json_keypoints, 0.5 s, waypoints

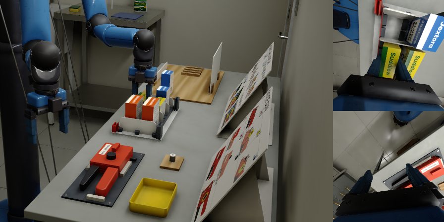R 282 -558 125, 0 -1 -100, 48 88 0, 94. L 429 -86 77, 0 0 -100, 100 -3 0, 40. Base. Camera 805 -1631 683, -17 91 -38, 98 20 6
{"right": {"points": [281.4, -557.0, 245.2, 254.2, -607.6, 125.4, 308.9, -507.6, 124.9]}, "left": {"points": [428.6, -86.2, 197.5, 458.7, -86.7, 77.5, 398.9, -85.1, 77.4]}, "base": [0.0, 0.0, 0.000]}

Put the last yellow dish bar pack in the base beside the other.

{"right": {"points": [281.1, -556.8, 245.2, 253.9, -607.5, 125.5, 308.7, -507.5, 125.0]}, "left": {"points": [428.3, -85.1, 188.1, 457.3, -86.8, 68.3, 400.4, -84.8, 68.0]}}
